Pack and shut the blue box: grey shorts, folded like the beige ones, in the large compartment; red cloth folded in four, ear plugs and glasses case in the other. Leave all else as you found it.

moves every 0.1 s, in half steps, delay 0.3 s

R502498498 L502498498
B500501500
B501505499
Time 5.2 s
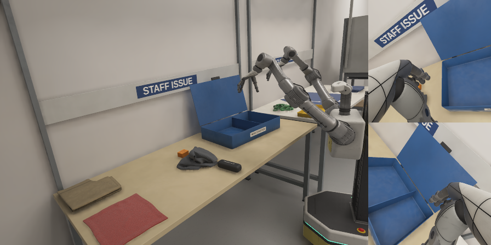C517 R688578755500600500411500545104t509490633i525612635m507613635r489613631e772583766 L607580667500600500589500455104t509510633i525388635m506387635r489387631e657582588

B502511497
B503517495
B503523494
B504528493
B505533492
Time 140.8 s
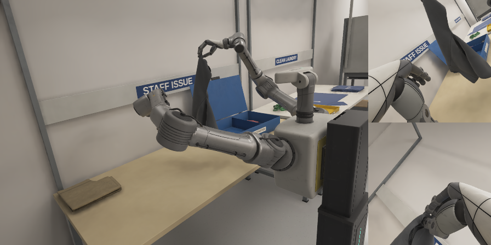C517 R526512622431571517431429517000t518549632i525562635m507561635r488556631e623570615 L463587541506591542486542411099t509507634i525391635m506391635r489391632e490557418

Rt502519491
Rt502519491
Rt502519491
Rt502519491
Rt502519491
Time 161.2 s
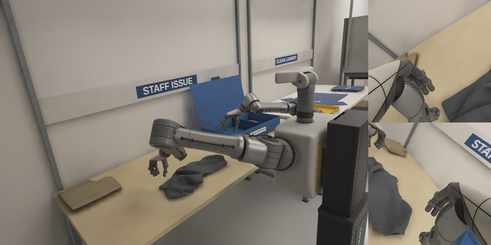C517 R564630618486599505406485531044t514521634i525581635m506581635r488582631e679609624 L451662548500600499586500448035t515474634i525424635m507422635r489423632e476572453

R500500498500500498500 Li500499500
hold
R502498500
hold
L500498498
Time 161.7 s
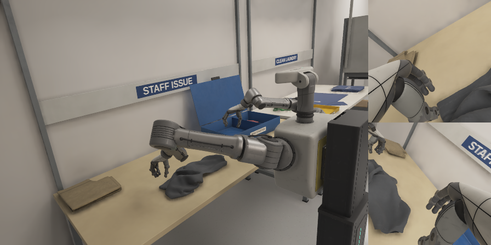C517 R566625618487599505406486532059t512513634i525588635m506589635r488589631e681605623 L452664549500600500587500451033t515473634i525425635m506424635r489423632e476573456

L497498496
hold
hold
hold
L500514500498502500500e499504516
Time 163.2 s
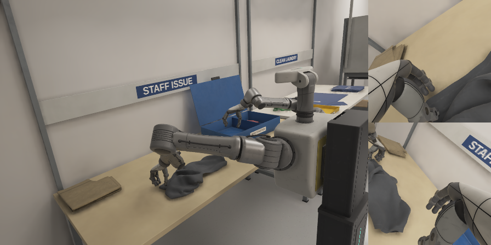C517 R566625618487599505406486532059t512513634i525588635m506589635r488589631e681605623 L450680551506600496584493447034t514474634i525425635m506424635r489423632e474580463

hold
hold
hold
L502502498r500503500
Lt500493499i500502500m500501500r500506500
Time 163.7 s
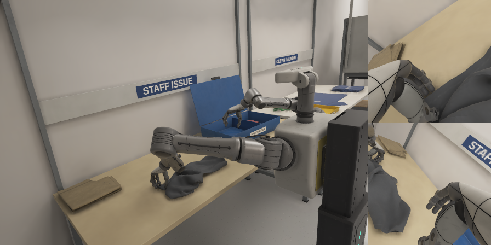C517 R567624618487599505406486532059t512513634i525588635m506589635r488589631e681605623 L450683551505600496584494447034t514474634i524426635m506424635r489423632e474583463

L504502497t501485497i500506499m500504499
Lt502477493i499512497m500506498
Lt501484496i499510498m500506499r500502500
Lt499499500i500502500m500502500r500503500
Lt498504502i500499501m500501501r500503500
L501498496t498506503r500504500
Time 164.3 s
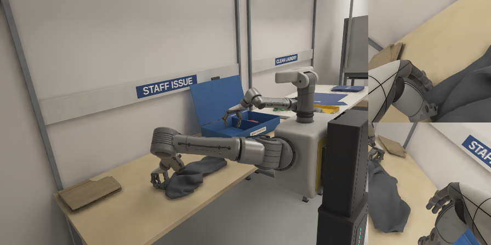C517 R566625618487599505406486532059t512513634i525588635m506589635r488589631e681605623 L450684551505600496584494447015t517461631i524432634m506428634r489429632e474583463

L503500495t499501501i500501500m500502500
Lt499500500r500503500
Lt499501501i501500501
Lt499501501m500501501
L504500497t499497499i500502500m500502500
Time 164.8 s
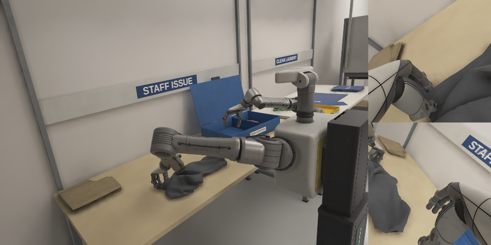C517 R566624618487599505406486532059t512513634i525588635m506589635r488589631e681605623 L450684551505600496584493447010t517459632i524435634m506431634r489434632e474583463

L504500497t500493498i499505499m500504500r500502500
L504500497t500491497i499506498m500504499
Lt500490497i499506498m500504499r500502500
L504498497t501486494i499509497m500505498r499502500
Lt501485494i499510497
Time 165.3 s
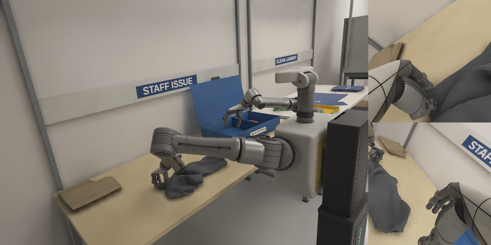C517 R566625618487599505406486532059t512513634i525588635m506589635r488589631e681605623 L451684551505600496584493447005t518456631i524437634m506434634r489436632e474583463

L504500497t501484493i499511496m500504499r500502500
L504500497t501483493i499512496m500504499r500502500
Lt501483492i498513495m500504499r500502500
L504500497t501483492r500502500
Lt501483492i498514495m500505498
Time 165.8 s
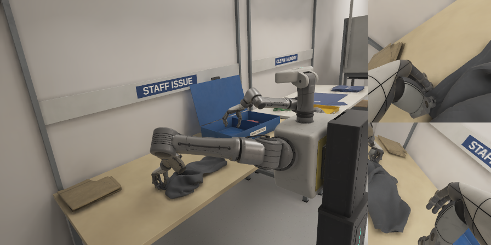C517 R566624618487599505406486532059t512513634i525588635m506589635r488589631e681605623 L451684551505600496584493447000t518453631i524438634m506439633r489439632e474583463

Lt501483492
L503500495t501483493
Lt501482492r500501500
Lt501482492
Lt501482492i497515494m500506498r500502500
Lt501482492
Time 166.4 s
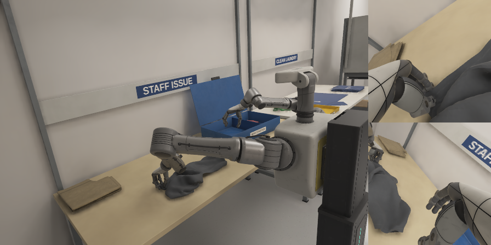C517 R566624618487599505406486532059t512513634i525588635m506589635r488589631e681605623 L452684550505600496584494446000t518452631i526439635m506440633r489441632e474583462

L502500500t501482492
L500494500t501482492
L500484502502502502500t501482491
L499470504503502504500t501482491
L499460504503502504500t501482491
L499454506503502506500t501482491e506474497
R502498498 L499454506503502506500t501482491
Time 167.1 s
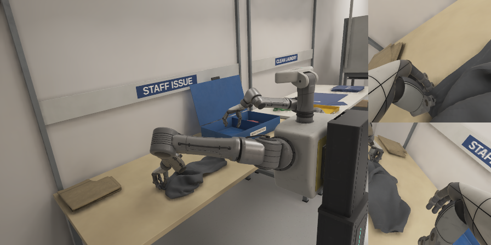C517 R566625618487599505406486532059t512513634i525588635m506589635r488589631e681605623 L451683550505600496584493446000t518451631i526439635m507440634r489443632e474583461

L499452508503502506500t501482491
L499452506503502506500t501482491
L499450508503502506500t501482491
L501448508505502503500t501482491
R502498498500500502500 L502446510505504505500t501482491e506478497
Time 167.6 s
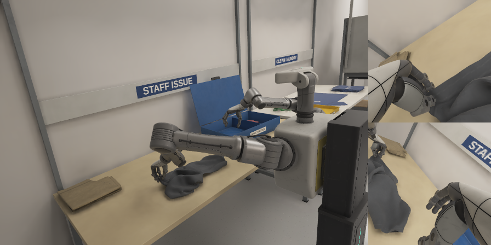C517 R566624618487599505406486532059t512513634i525588635m506589635r488589631e681605623 L451671553500600499583499444000t519451631i526439635m507440634r489443632e475577459

R502500500501498504500 L502446512505506505500t501482491e508472501
R504500499501496504500 L505442515505506505500t501482491e509474503
R504500499501496504500 L509440517503506506500t501482491
R504500499501498506500 L512438520505506507500t501482491
R506502501501498506500 L512436522505504507500t501482491
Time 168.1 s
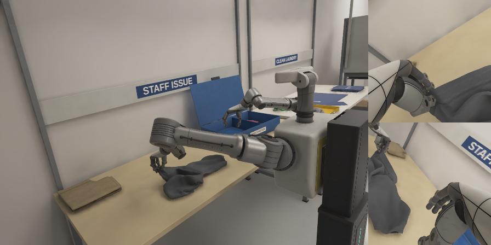C517 R566624618486599505406485532059t512513634i525588635m506589635r488589631e681605623 L450659555496600503581505442000t519451631i526439635m507440634r489443632e476571457

R506502501503496504500e511500496 L512434524505504505500t501482491
R504500501503496504500 L515432526505506505500t501482491
R504502499501498504500 L517432526505506505500t501482491
R506506499501498504500 L517434526505506505500t501482491
R504502501501496506500 L517430528505506507500t501482491e517474513
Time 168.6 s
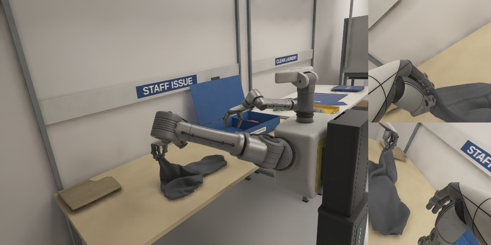C517 R567625618482598505406481528059t512513634i525588635m506589635r488589631e685606622 L453642562491599508578512438000t519451631i526439635m507440634r489443632e479564457

R506502501 L517430526505506507500t501482491e518472513
R506502501501498504500 L518430523505506507500t501482491
R504502501503496506500t500499500r501501500 L516428520505506505500t501482491
R504502499503496506500 L513432516505506505500t501482491
R504502499501496504500i500501500r500501500 L513432514505506505500t501482491
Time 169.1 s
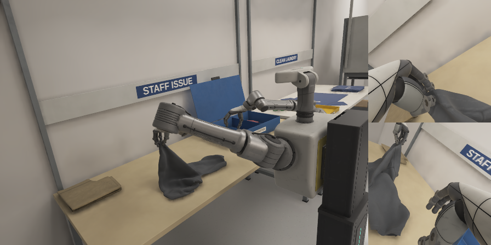C517 R568626619478597505406477525059t512513634i525588635m506589635r488589631e688608621 L456624569486598513573519435000t519451631i526439635m507440634r489443632e482557458

R504502501501496504500t500499500m500501500r500501500 L513432514505506505500t501482491e513476504
R506504501501496506500t500499500i500502500m500502500r500502500 L512432512505508505500t501482491e515474504
R506502501501496506500t500498500 L512432512505508505500t501482491
R506502499501496506500 L512432510507508503500t501482491
R504502499501496506500i500501500m500501500r500501500 L510430510507508503500t501482491
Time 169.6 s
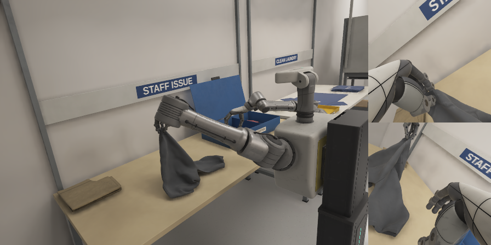C517 R568627620474596506406473522060t512513634i525589635m506589635r489590631e691609620 L460607575482597518568526432000t519451631i526439635m507440634r489443632e485551458

R504502501501496506500t500499500i500502500m500502500r500501500 L510430510505508505500t501482491
R504502501501498506500t500498500r500502500 L510430510505508505500t501482491e515478506
R506504501501496506500 L512430508505508505500t501482491e515476506
R506504499501496506500i500501500m500501500 L511430506507508505500t501482491e513480504
R504502499501496506500t500499500i500502500m500502500r500501500 L511432506507508503500t501482491
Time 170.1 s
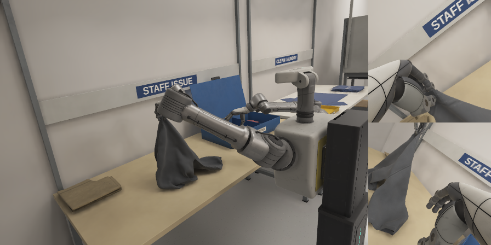C517 R569628621468595506407468518064t512511634i525591635m506591635r489592631e695610618 L462589579480595524562531428000t519451631i526439635m507440634r489443632e488546457

R504502499t500499500r500501500 L507444505505506503500t501482491
R504502499502498502500m500501500 L504458501t501482491
L504476499502502502500t501482491
L504490497t501482491
Lt501482491
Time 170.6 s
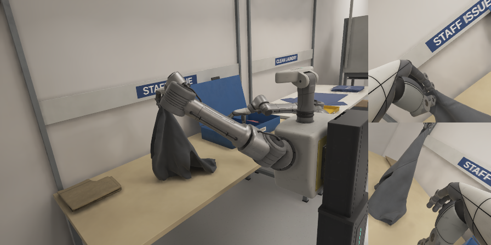C517 R570629621464593505408463515068t512509634i525594635m506594635r489594631e698611617 L464572582478593529556537425000t519451631i526439635m507440634r489443632e492541457

Lt501482491
Lt501482491
Lt501482491
Lt501482491
R499498496 Lt501482491
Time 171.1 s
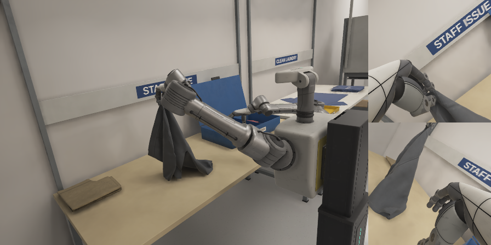C517 R570630621463593506408463514069t512509634i525594635m506594635r489594631e699611616 L465569582478593530555538425000t519451631i526439635m507440634r489443632e492540457

Lt501482491
R499498496 Lt501482491
Lt501482491
Lt501482491
Lt501482491
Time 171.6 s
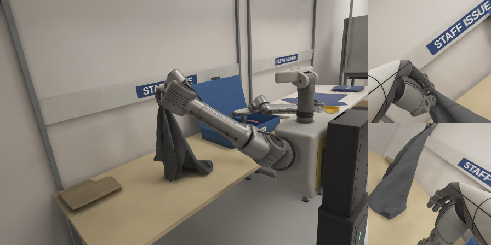C517 R570630621463593506408463514069t512509634i525594635m506594635r489594631e699611616 L465570582478593530555538425000t519451631i526439635m507440634r489443632e492540457

Lt501482491
Lt501482491
Lt501482491
Lt501482491
Lt501482491
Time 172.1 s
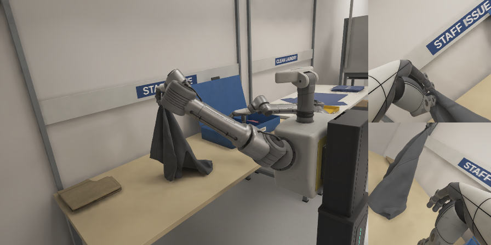C517 R570630621463593506408463514069t512509634i525594635m506594635r489594631e699611617 L465570582478593530555538425000t519451631i526439635m507440634r489443632e492540457

Lt501482491
Lt501482491
Lt501482491
Lt501482491
Lt501482491
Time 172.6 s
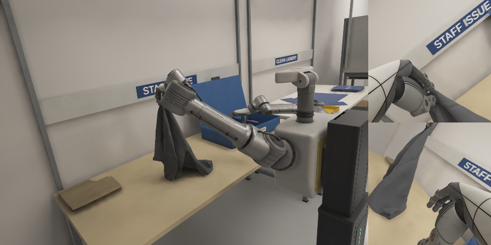C517 R570630621463593506408463514069t512509634i525594635m506594635r489594631e699611617 L465570582478593530555538425000t519451631i526439635m507440634r489443632e492540457

Lt501482491
Lt501482491
Lt501482491
Lt501482491
Lt501482491
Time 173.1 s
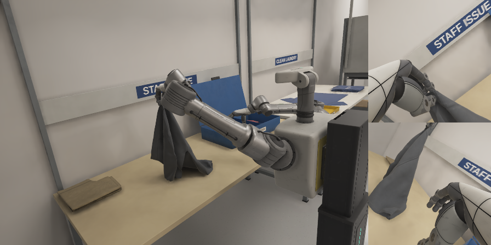C517 R570630621463593506408463514069t512509634i525594635m506594635r489594631e699611617 L465570582478593530555538425000t519451631i526439635m507440634r489443632e492540457

Lt501482491
Lt501482491
Lt501482491
Lt501482491
R502494498 L501494496t501482491
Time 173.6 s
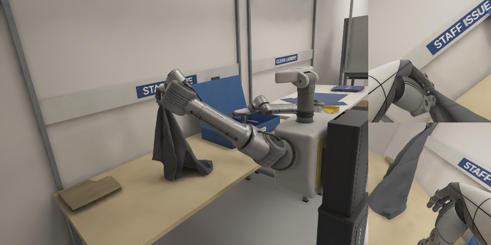C517 R570630621463593506408463514069t512509634i525594635m506594635r489594631e699611617 L465570582478593530555538425000t519451631i526439635m507440634r489443632e492540457

R502488498e498486500 L501486496t501482491e501488508
R502476498e498476500 L502476498t501482491e501476508
R501464496e496468501 L502464498t501482491e501466508
R499458496e496462503 L501456496t501482491e501462508
R500448498e494456503 L501446496t501482491i496515494e501458508
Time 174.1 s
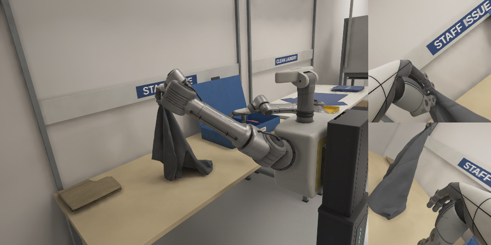C517 R570629621463593506408463514069t512509634i525594635m506594635r489594631e699610617 L465569582478593530555538425000t519451631i526439635m507440634r489443632e492539457

R502448498e496458503 L501446496t501482491e501458508
R502454498e496462501 L502452498t501482491e499460508
R502458498e496462501 L502456498t501482492i497516494e499460508
R500458498e496462501 L502456498t501482492r500501500e499458506
R499456496e496460501 L501454496t501481491m499507497e499458506
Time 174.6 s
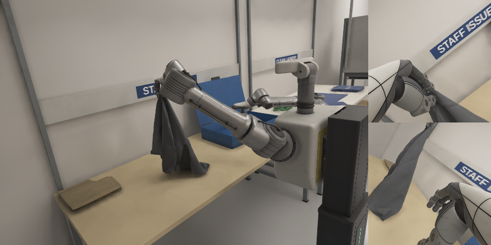C517 R570617621463593506408463514069t512509634i525594635m506594635r489594631e699599617 L465557582478593530555538425000t519451631i525439635m507440634r489443632e493529457

R501454496e496460501 L501452496t502481491e499458506
R502452498e496460501 L501452496t502480491e499458506
R502454498e496460501 L501452496t502480491i497516493e499458506
R502458498e496460501 L501456496t502480491e499458506
R501456496e496460501 L499454496t502480490i497517493m500507497r500501500e499458508
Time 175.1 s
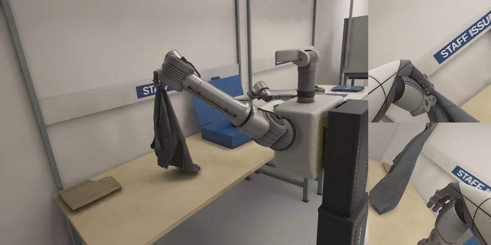C517 R570606621463593506408463514069t512509634i525594635m506594635r489594631e699588617 L465546582478593530555538425000t518452632i525439635m506441634r489444632e493517457

R499454496e496460503 L501454496t502480490e499458508
R500456498e496460503 L501456496t502480490e499458508
R502456498e496462501 L501456496t502480490e499458508
R502456498e496460501 L502454498t502480490e499458508
R501454496e496460503 L502452498t502480490e499458508
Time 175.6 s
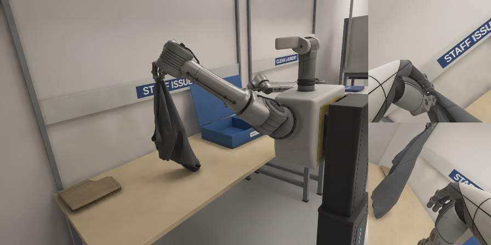C517 R570594621463593506408463514069t512509634i525594635m506594635r489594631e699576617 L465534582478593530555538425000t518451632i525439636m506441635r489445632e493506457

R501456496e496462501 L501454496t502480490e499458508
R501462496e496466501 L501460496t502480490e499460506
R502472498e496472501 L501472496t502480490e497466507
R502484498e496486501 L501484496t502480490e497482507
R500494498e494498503 Lt502480490
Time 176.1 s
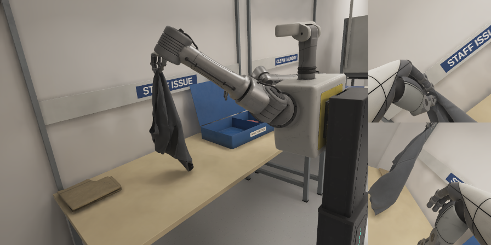C517 R570584621463593506408463514069t512509634i525594635m506594635r489594631e699565617 L465524582478593530555538425000t518451632i525439636m506441635r489445632e493494457

Re494504503 Lt502480490e499502508
Lt502480490
Lt502480490
Lt502480490
Lt502480490
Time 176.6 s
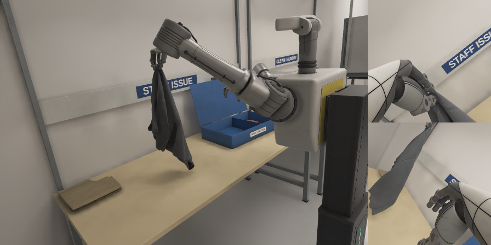C517 R570580621463593506408463514069t512509634i525594635m506594635r489594631e699561617 L464520582478593530555537425000t518451632i525439636m506441635r489445632e493490457

R502498498 L503496495500502500500t502480490
R504502497 L505496495500506500500t502480490
R505506495500498502500 L507496493498512500500t502480490
R507508493 L510494488498520500500t502480490
R507510493500498502500 L512494486498524500500t502480490
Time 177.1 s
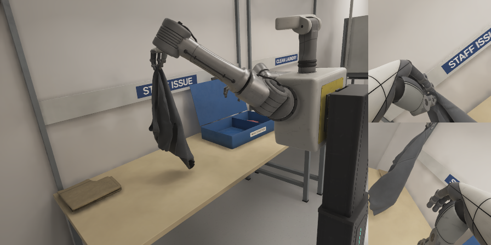C517 R570580621463593506408463514069t512509634i525594635m506594635r489594631e699561616 L465520582478593530554538425000t518451632i525439636m506441635r489445632e492490457

R507512493500498502500 L514494485498524500500t502480490
R507512495500498502500 L512494488498524500500t502480490
R508512497498498502500 L512494488496526501500t502480490
R508512497500498502500 L514494489496526499500t502480490
R507514495500498502500 L514494489498526498500t502480490
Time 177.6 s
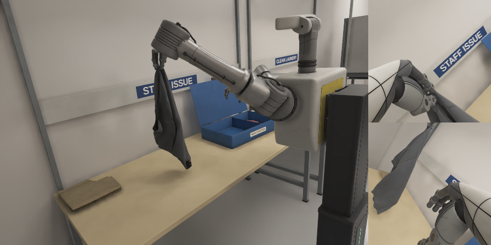C517 R571582620462592505409462513069t512509634i525594635m506594635r489594631e701562615 L467519580482593532542536417000t518451632i525439636m506441635r489445632e491491453

R507512495500496502500 L512494488498524500500t502480490
R509512494 L512494486496524501500t502480490
R509514494500498502500 L514494487496526499500t502480490
R507514495500498502500 L514496487496526499500t502480490e493508509
R507514495500498502500 L514496489498524500500t502480490
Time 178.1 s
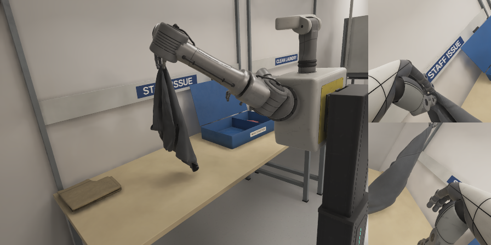C517 R573586620460592504409460510069t512509634i525594635m506594635r489594631e704564614 L471519578490594532520534408000t518451632i525439636m506441635r489445632e490493451

R507512495500498502500 L514494489498524500500t502480490
R509512494500498502500 L512496488496526501500t502480490
R507512495500498502500 L512494488496526499500t502480490
R507514495500498502500 L512494490496524499500t502480490
R507514495 L512494490496524501500t502480490
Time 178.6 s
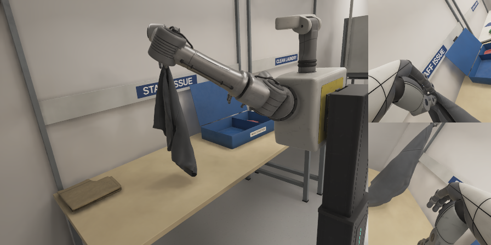C517 R575590619458591504410458509069t512509634i525594635m506594635r489594631e707565612 L474519576497595531498531405000t518451632i525439636m506441634r489445632e488496451

R507512495500496502500 L514494489496526501500t502480490
R509512494 L514496487498526498500t502480490
R509514494500498502500 L514496487498524498500t502480490
R507512495500498502500 L512496490496524501500t502480490e499506529
R507512495 L512494490496524501500t502480490e501504530
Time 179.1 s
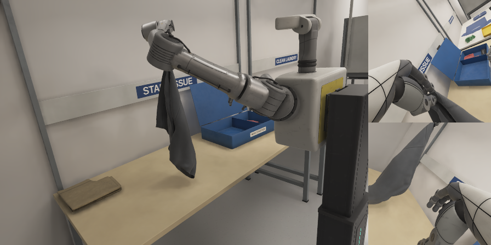C517 R576594618457590503410457506069t512509634i525594635m506594635r489594631e709567610 L478518574503596527476527407000t518451632i525439636m506441634r489445632e486500454

R508512497500498502500 L514494489496526501500t502480490e499506531
R507514495500496502500 L514496489496526499500t502480490e498508533
R507514495 L514496489496524499500t502480490
R507514495500498502500 L512496490496524501500t502480490
R509512494 L512496490496526501500t502480490
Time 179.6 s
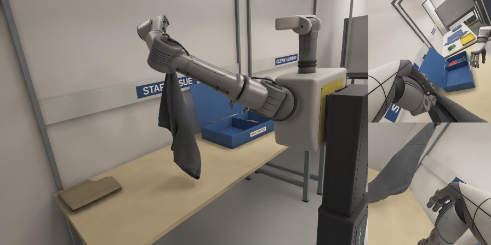C517 R578598618455590502411455505069t512509634i525594635m506594635r489594631e711568609 L481518571508597524457525413000t518451632i525439636m506441634r489445632e485502459

R509512494500498502500 L514494489496526501500t502480490
R507512495500496502500 L514494489496524501500t502480490
R507512495 L512496490496522499500t502480490
R505508495 L510496490498518498500t502480490
R503506495 L507496493498512500500t502480490
